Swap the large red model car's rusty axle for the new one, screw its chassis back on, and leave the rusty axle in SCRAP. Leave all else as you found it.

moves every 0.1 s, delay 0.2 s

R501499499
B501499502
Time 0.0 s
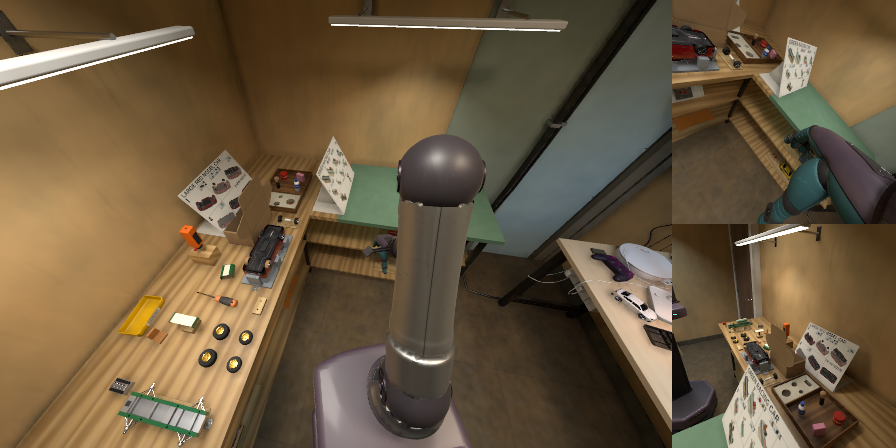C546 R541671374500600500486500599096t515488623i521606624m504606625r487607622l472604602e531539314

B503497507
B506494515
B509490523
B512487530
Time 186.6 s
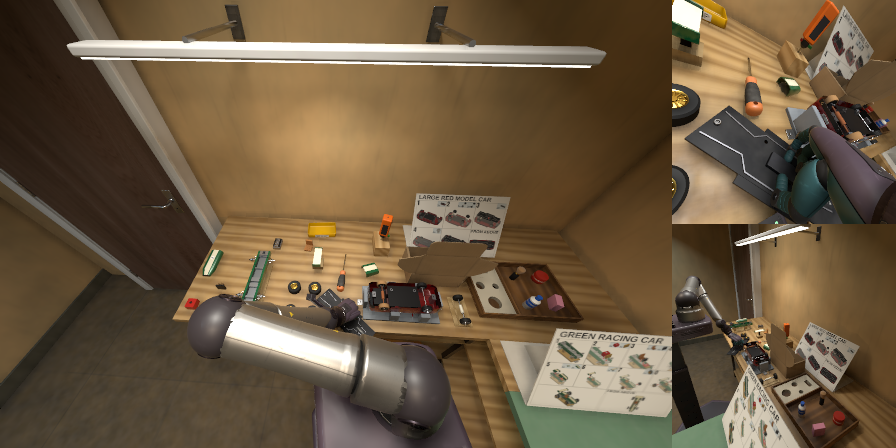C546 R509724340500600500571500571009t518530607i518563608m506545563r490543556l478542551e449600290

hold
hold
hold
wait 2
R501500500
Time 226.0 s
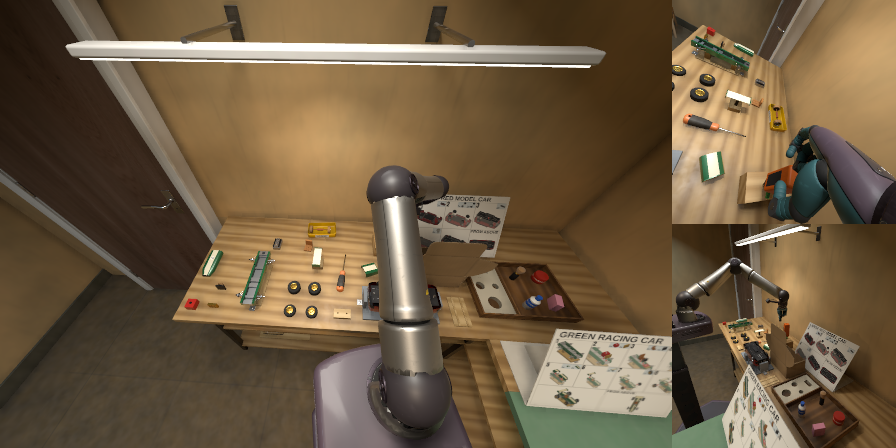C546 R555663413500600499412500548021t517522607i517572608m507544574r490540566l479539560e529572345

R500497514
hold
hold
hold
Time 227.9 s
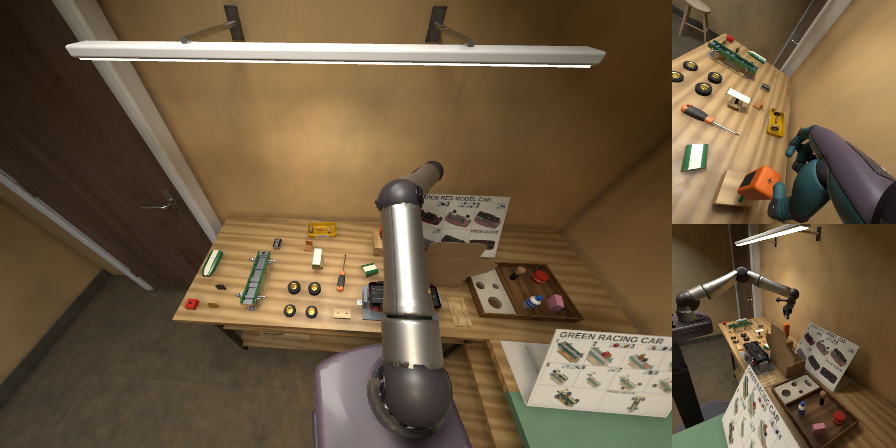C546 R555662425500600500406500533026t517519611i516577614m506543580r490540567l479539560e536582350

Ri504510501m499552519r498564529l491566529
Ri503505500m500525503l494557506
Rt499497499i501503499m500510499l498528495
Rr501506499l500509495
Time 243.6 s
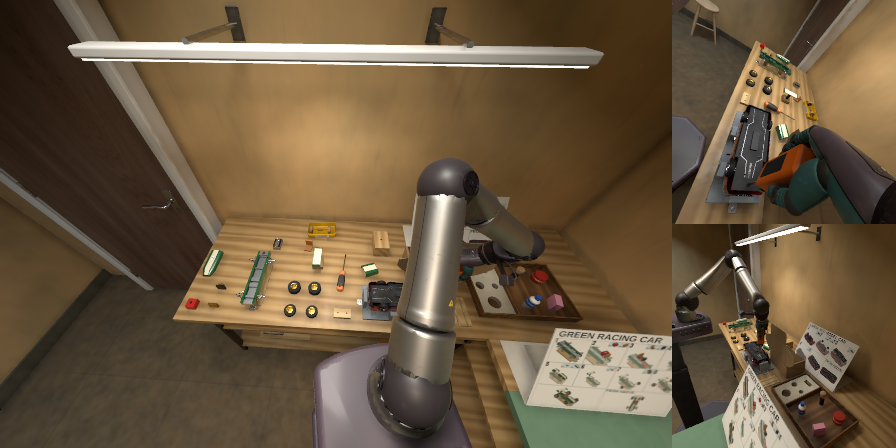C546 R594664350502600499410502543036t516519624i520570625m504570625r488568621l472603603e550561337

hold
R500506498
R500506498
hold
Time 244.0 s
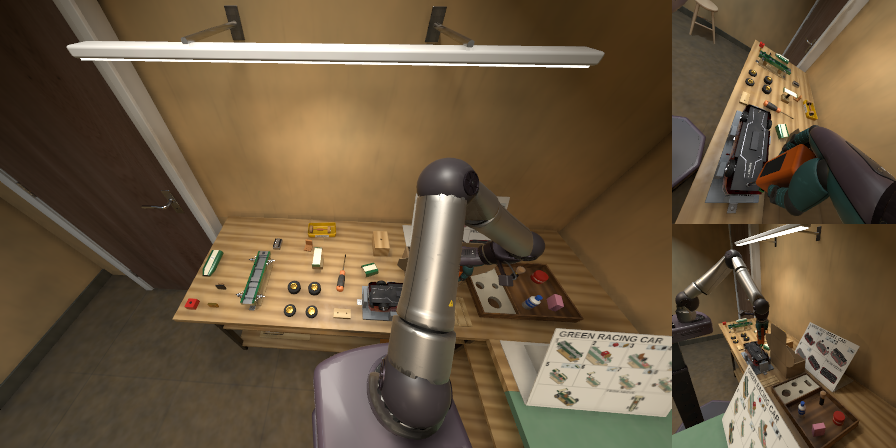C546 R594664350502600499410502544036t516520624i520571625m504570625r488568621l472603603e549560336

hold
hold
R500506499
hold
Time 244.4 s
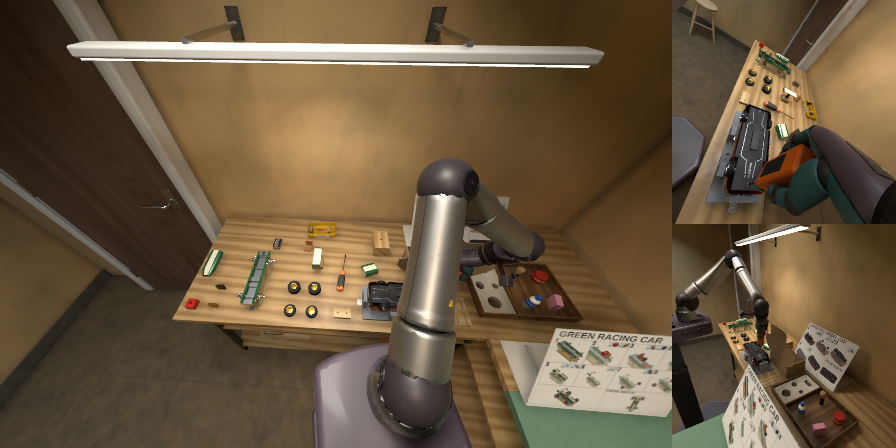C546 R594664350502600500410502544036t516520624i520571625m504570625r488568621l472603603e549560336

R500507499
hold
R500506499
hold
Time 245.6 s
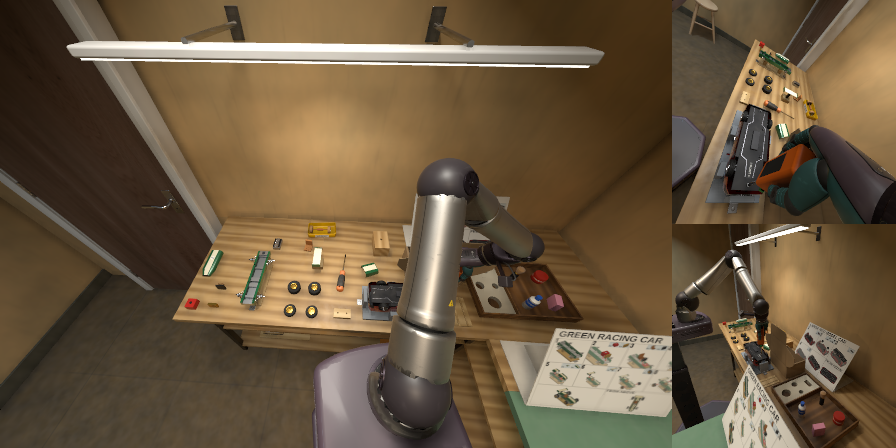C546 R594665350502600499410502544036t516520624i520571625m504570625r488568621l472603603e549561337

hold
R500506499500500500500
hold
hold
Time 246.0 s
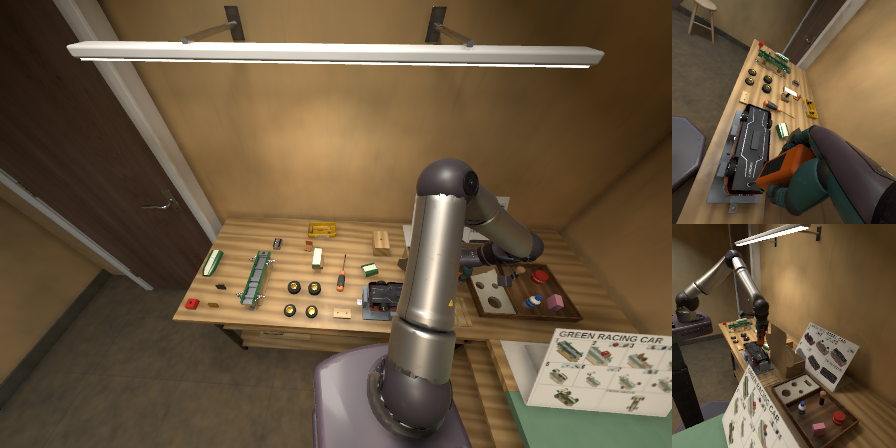C546 R594665350502600499410502544036t516520624i520571625m504570625r488568621l472603603e549561337

hold
R501506499t510533490i500484495
Rt515534490m500489497
R501499500500500500500t519534490i499487496r500492498
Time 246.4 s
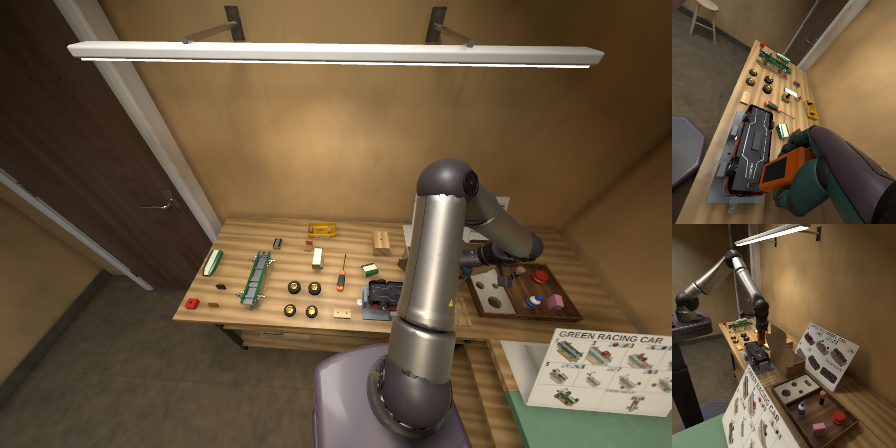C546 R594665350502600499410502543036t506519623i521568625m505572625r488572622l472603603e549561337

Rt523534490m498487497
Rt525535489m498487496
R500499499
Rt526535489i497486496m498486496
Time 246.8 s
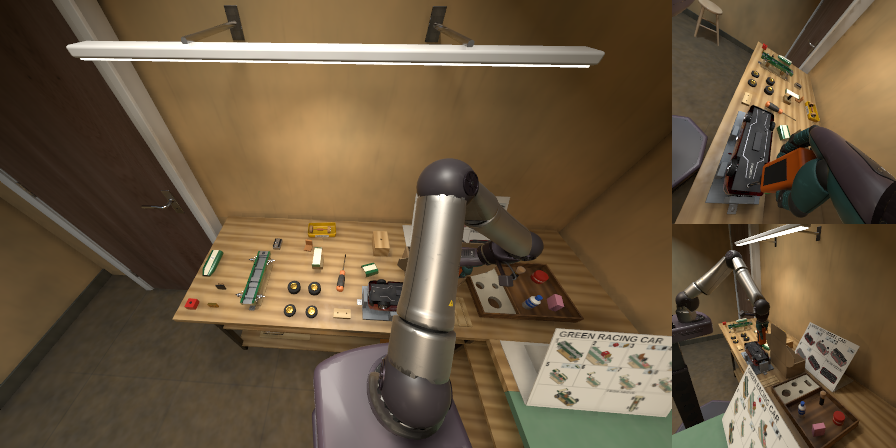C546 R593665350502600499409502541035t504520623i523567625m506573625r487570622l472603603e549561337

R500498499500502500500
R500496499501499500500
R500494499501494500500
R500494499501488500500
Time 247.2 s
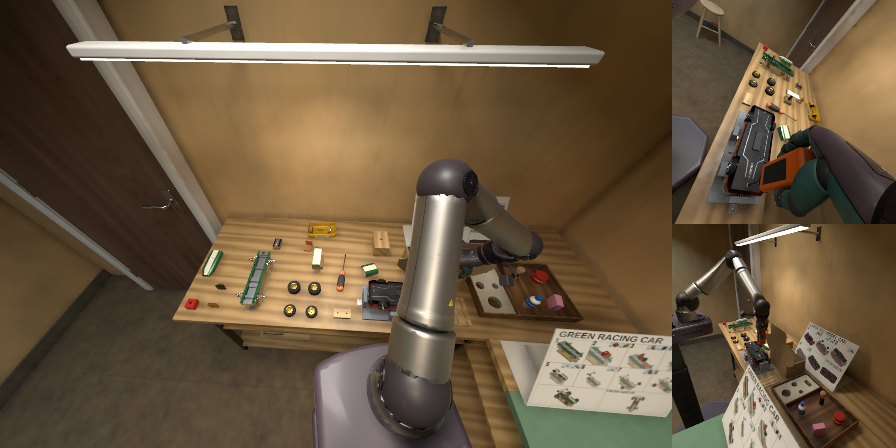C546 R593665350502600499408502540036t506520623i522568625m506573625r487569622l472603603e549561337

R500494499501483500500
R500495499501481500500
R500495499501480500500t519534488i498481494
R500495499501479500500
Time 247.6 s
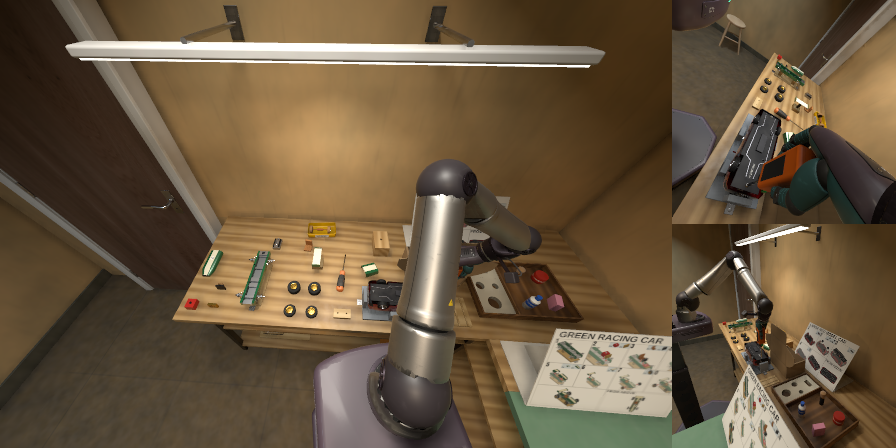C546 R593664349502600499403502524036t513521624i521570626m505573626r487567621l472603603e549562337

R500495499501479500500
R500495499500478500500t511531489i499477493m499487495
R500495499500481500500
R500496499500487500500t504530490r500501501
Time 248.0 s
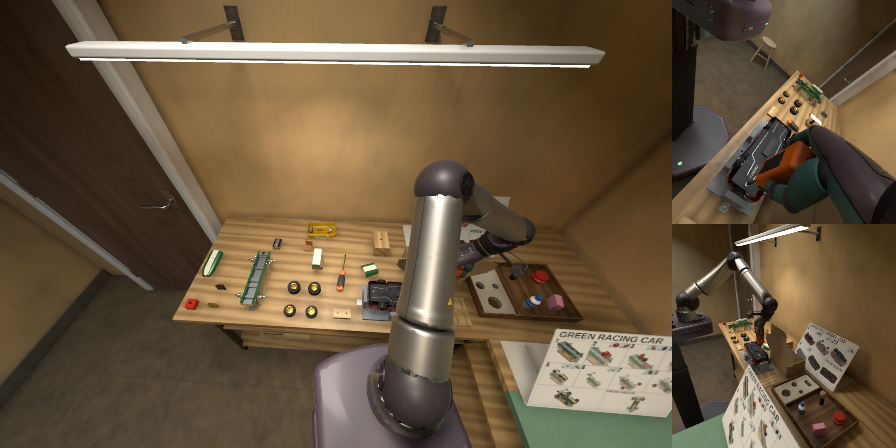C546 R593663350502600500400502498035t523522624i521573626m504572626r487563620l472603603e549563338

R500496498501492500500t501530490m500491497
R500496498500494500500t499530490
Rt497530490m501493497r501497499
R500497499500497499500
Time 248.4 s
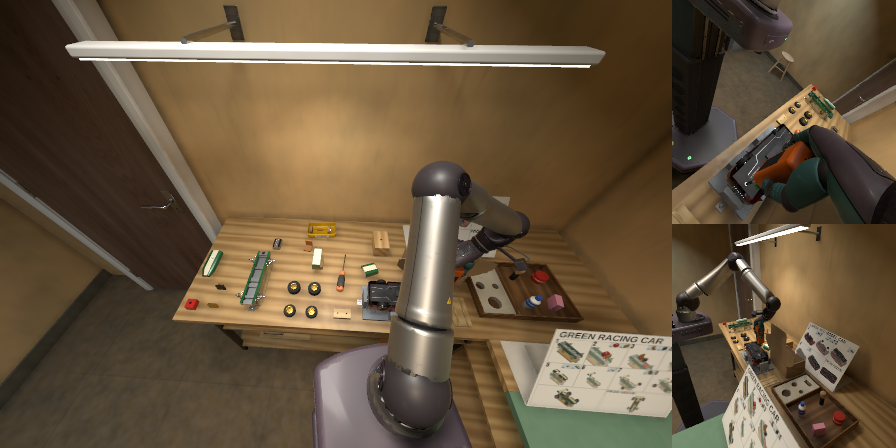C546 R593663349502600501402502482034t527522624i520573626m503569625r487564621l472603603e548564338

Rt495530490
hold
R499499499500500500500t493530490m501492497
hold
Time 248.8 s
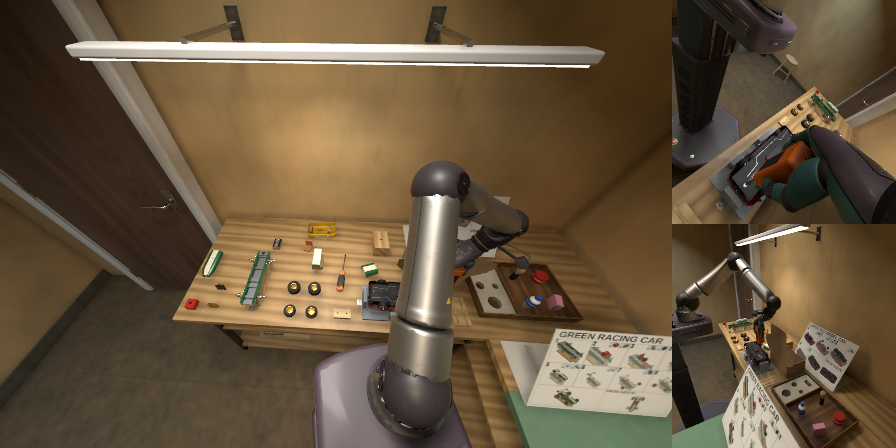C546 R594662350502600501402502478034t526522624i520573626m503569624r488563621l472603603e548563339

R499498499t493530490r500498500
R500496499
R498493499500501500500t494530490i500478494
R491487499500505500500
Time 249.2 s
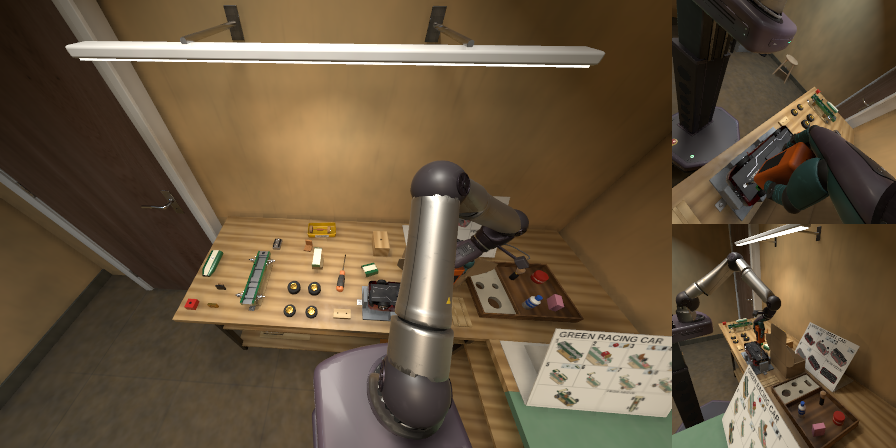C546 R594662350502600501402502478035t523521624i520572626m503570625r488564621l472603603e548563339

R480483500500510500500t495531490r501496499
R465484501500516500500
R452487502500520500500
R443492503500522501500
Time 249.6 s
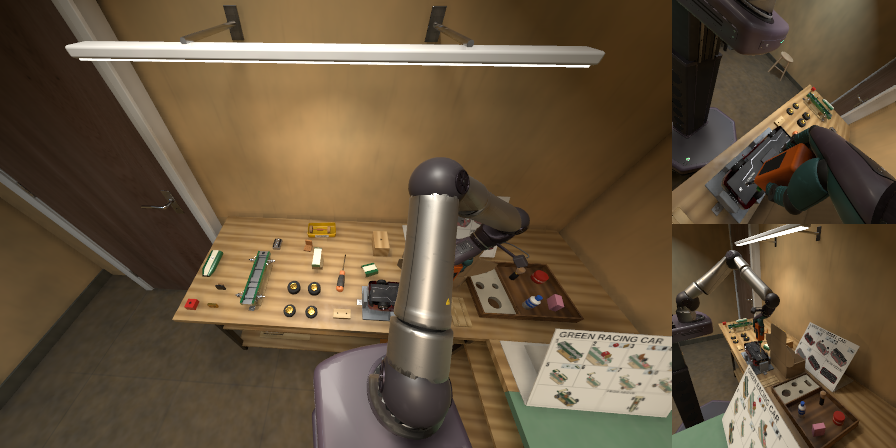C546 R590658350502600500401502485035t520520624i520571626m503570625r487566622l472603603e545561337

R441496503500523501500
R442499503500524501500t496532490i500480494r501494498
R443501504500523501500
R443502504500523501500
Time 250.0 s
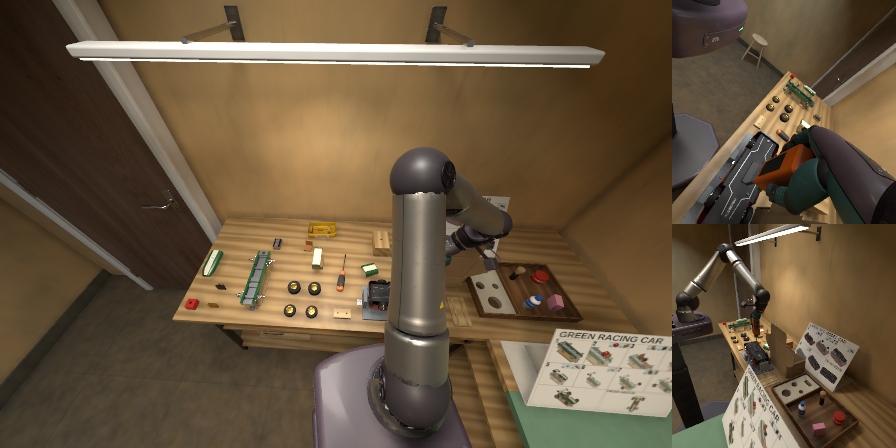C546 R574656351502600500400502507036t519520624i520571626m504570625r488566622l472603603e534553331

R443503504500523501500
R444504504500523500500
R446504503501522500500
R455503502501518500500
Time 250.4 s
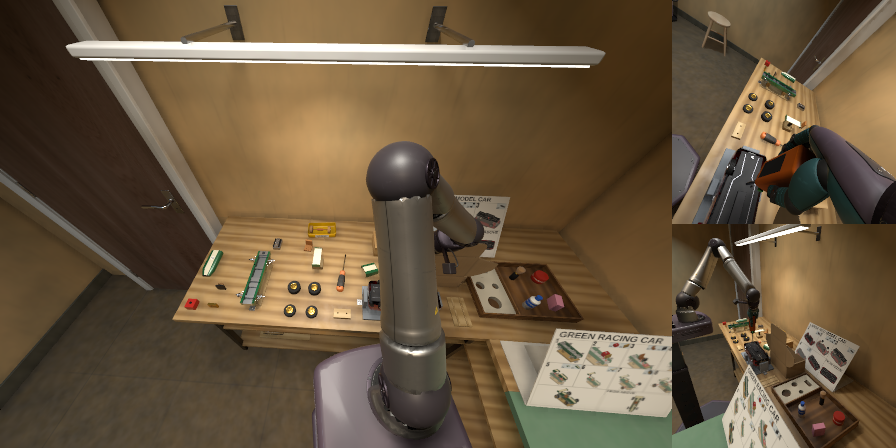C546 R553658354501600499407501537036t517519624i521570625m504570625r488566622l472603603e523546323

R466502501501514501500
R481501500
R492500500
R499499499500501500500
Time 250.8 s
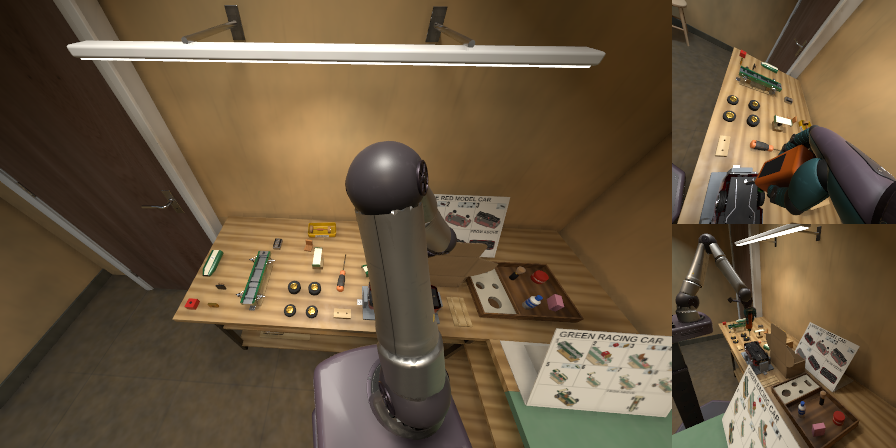C546 R538659355501600499417501555036t516519624i521570625m504570625r488566622l472603603e515541313

hold
hold
hold
hold
hold
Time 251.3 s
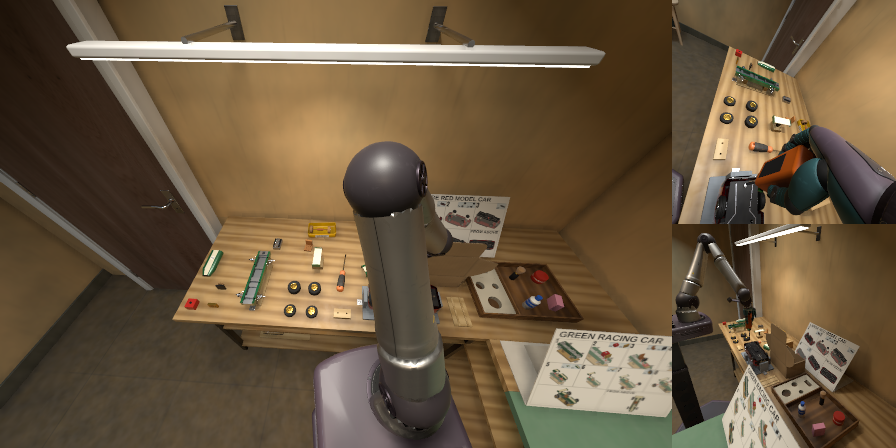C546 R537659355501600499418501557036t516519624i521570625m504570625r488566622l472603603e514540312

hold
R501499500
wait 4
R501500500
R502502501
R502504502
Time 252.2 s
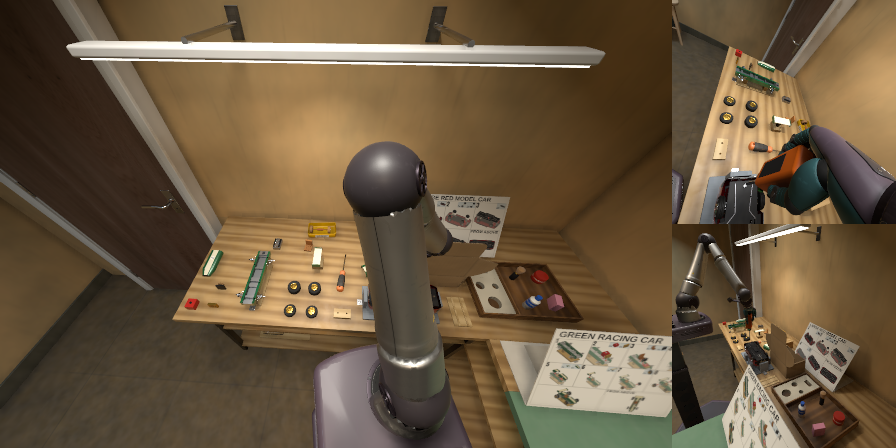C546 R537659355501600499418501557036t516519624i521570625m504570625r488566622l472603603e514541312

R502506501
R501507500t499533489i499482495m501491497
R500508499
hold
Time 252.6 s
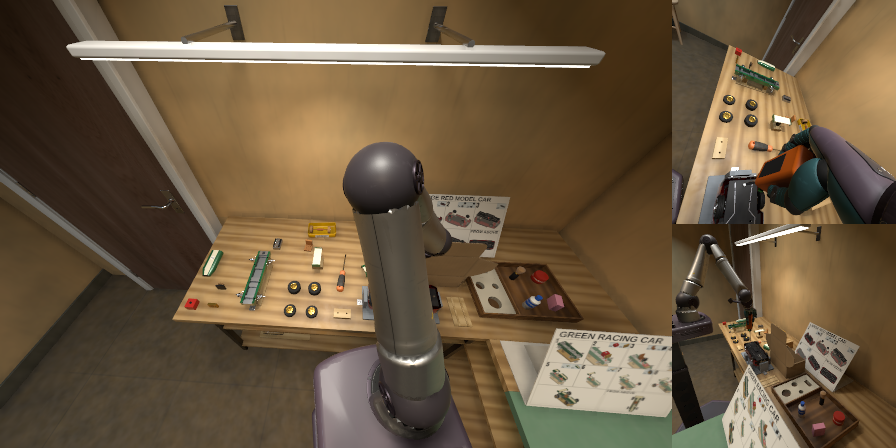C546 R537661356501600499418501557036t516519624i521570625m504570625r488566622l472603603e514542314

hold
hold
hold
R501502499
R501507499
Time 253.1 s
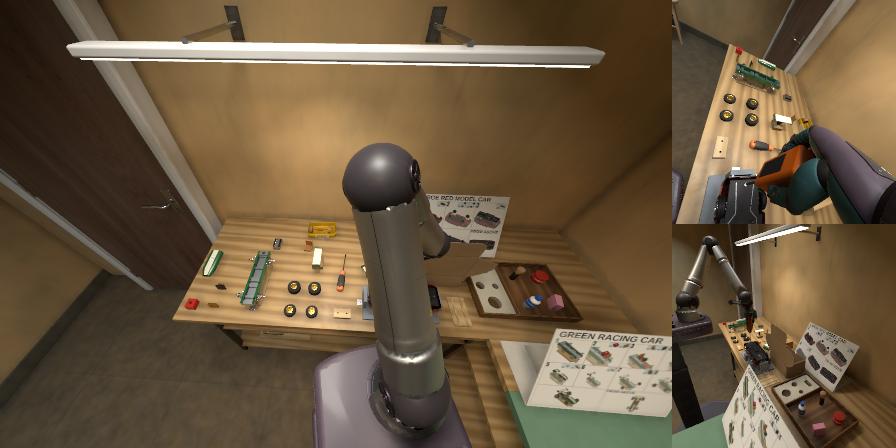C546 R537663356501600499418501557036t516519624i521570625m504570625r488566622l472603603e514543316

R500511499
R499512499
hold
R499506498
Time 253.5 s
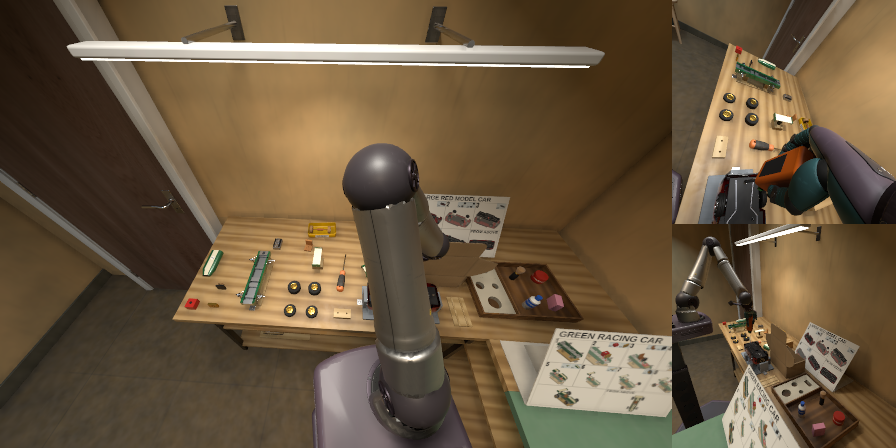C546 R537665356500600500418500557036t516519624i521570625m504570625r488566622l472603603e514544318

Rt502534489m500492498r500496499
hold
hold
hold
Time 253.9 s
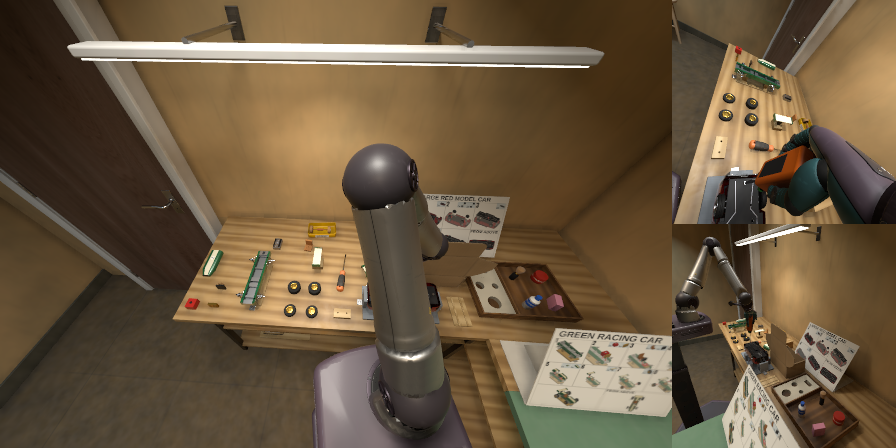C546 R537665357500600500418500557036t517519624i521570625m504570625r487566621l472603603e514544319

R501506498
hold
hold
hold
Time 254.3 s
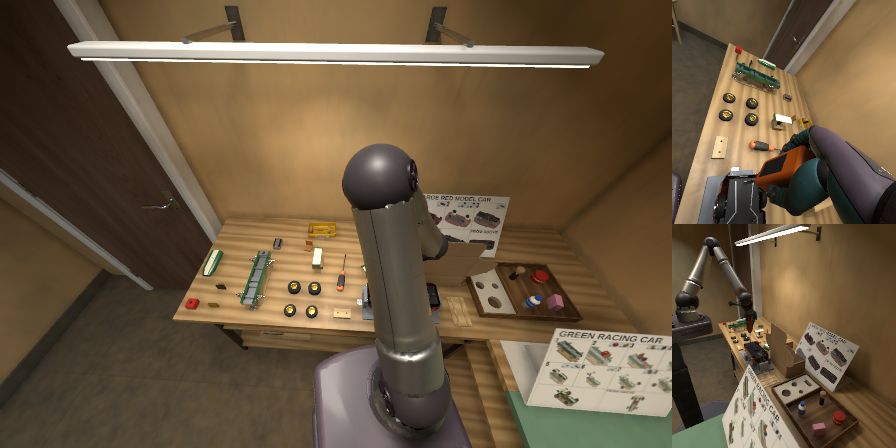C546 R537665357500600500418500557036t517519624i520570625m504570625r487566621l472603603e514544319

R501506498500501500500
hold
Rt500533490i500481495
hold
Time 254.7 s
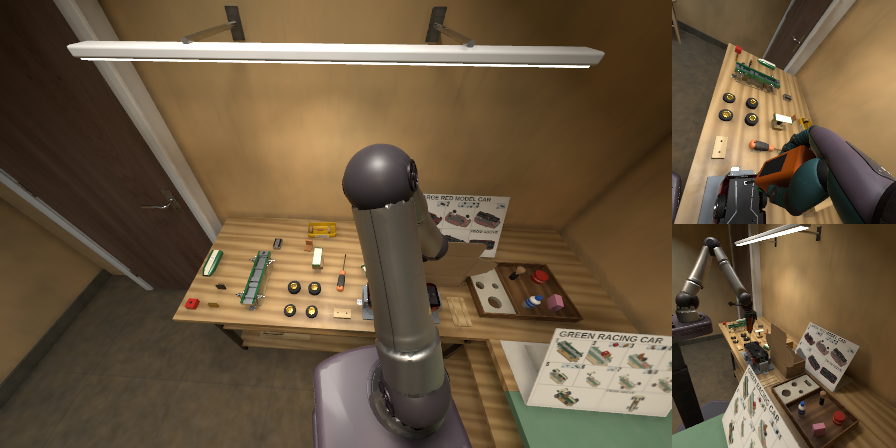C546 R537665357500600500418500557036t517519624i520570625m504570625r487566621l472603603e514545319

R500505498499500499500
R500506498
hold
hold
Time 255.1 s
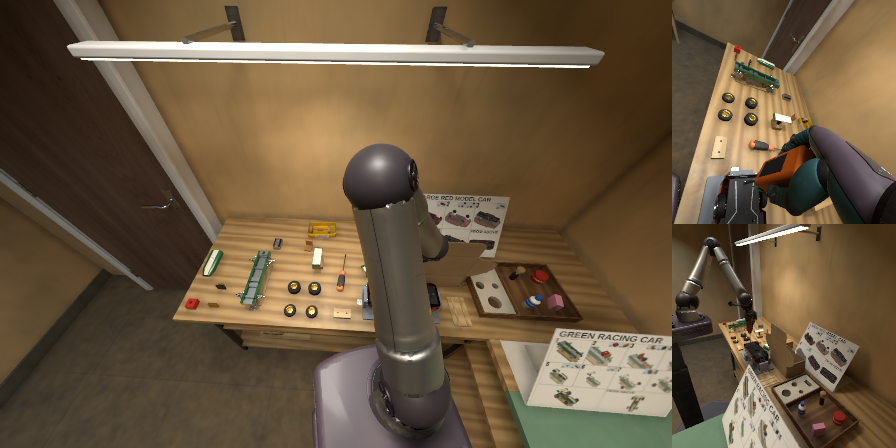C546 R537666357500600500418500558036t517519624i521570625m504570625r487566621l472603603e515545319

hold
R501506498
hold
hold
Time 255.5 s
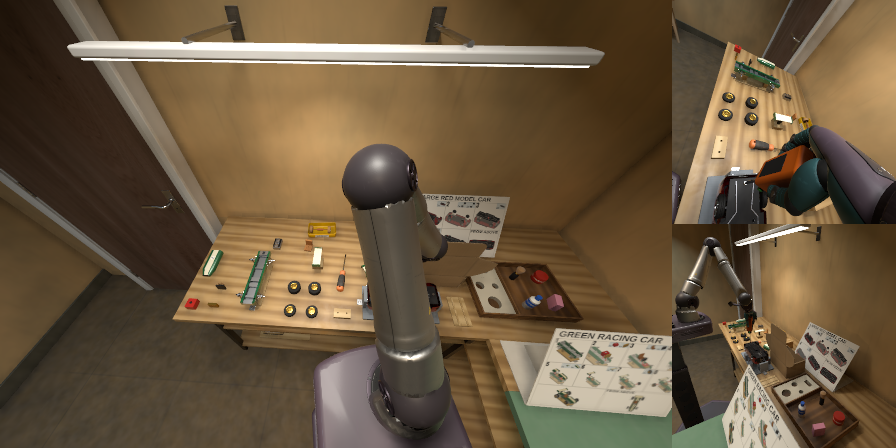C546 R537666357500600500418500558036t517519624i521570625m504570625r487566621l472603603e514545319

hold
hold
R501506498
R501506498499501500500
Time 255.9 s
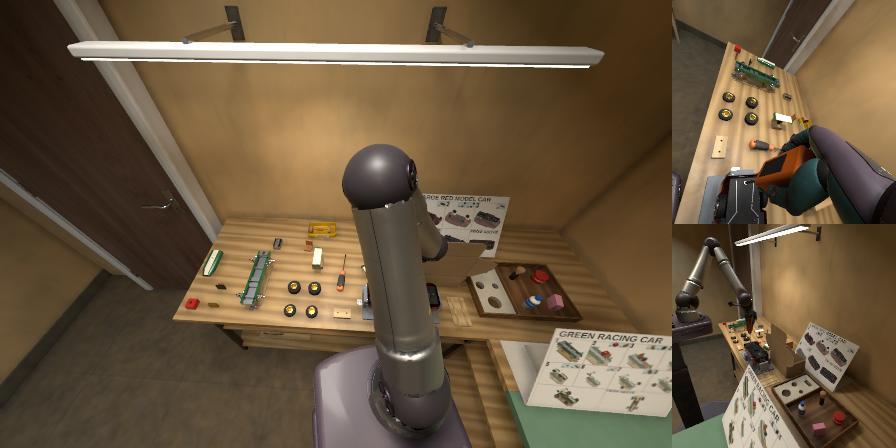C546 R537666356500600500418500558036t517519624i521570625m504570625r487566621l472603603e514545319

Ri499484495
R503505501
R501500500500500500500
hold
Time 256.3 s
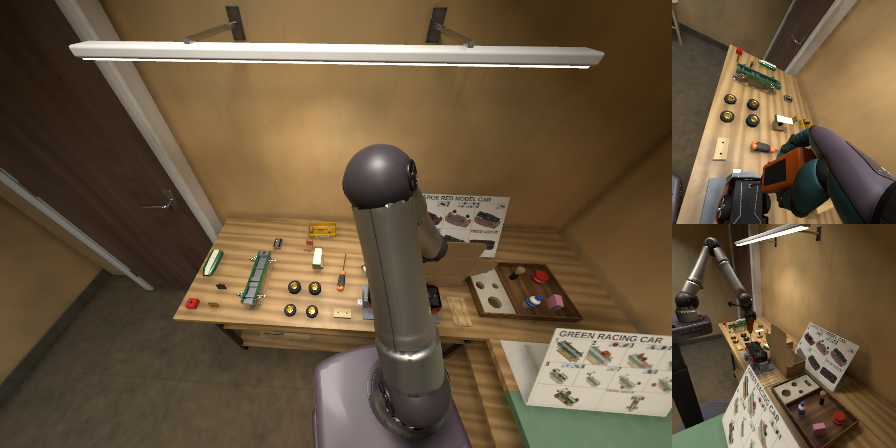C546 R536666356499600500418500557035t502520623i523567625m506574625r487567622l472603603e515545320

hold
hold
hold
R502497499500499499500
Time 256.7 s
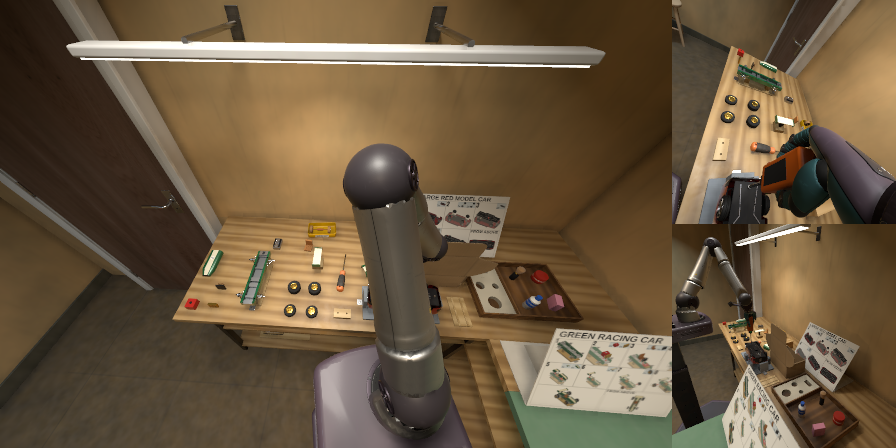C546 R536666356499600500417499555035t503520623i523567625m506574625r487567622l472603603e515545319

R503494499500495500500
R502493499500490500500
R502494499500486500500
R501495499500483500500t511533491i498484495
R500496499500481500500t508533490r501496499
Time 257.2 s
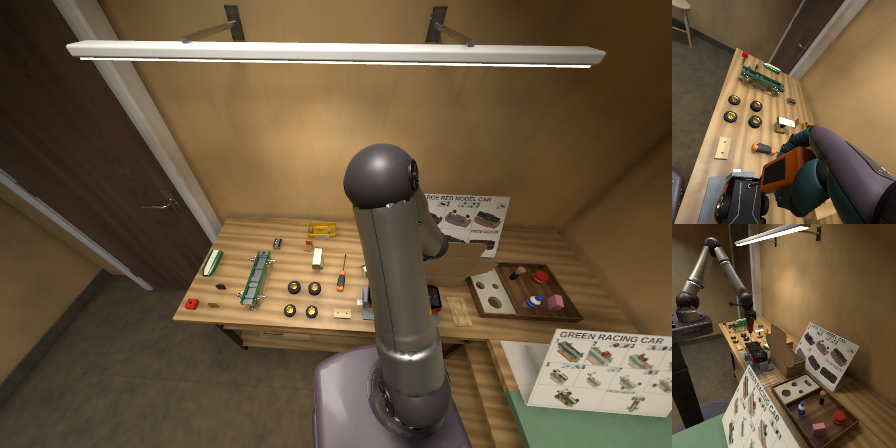C546 R536665355499600499414500551036t505520623i523568625m505574625r487566622l472603603e515545319

R500496499501480500500
R500497499501480500500t505532490i498482494r501498499
R500497499500480500500
R500498499500481500500t503532490i498481494r501499500
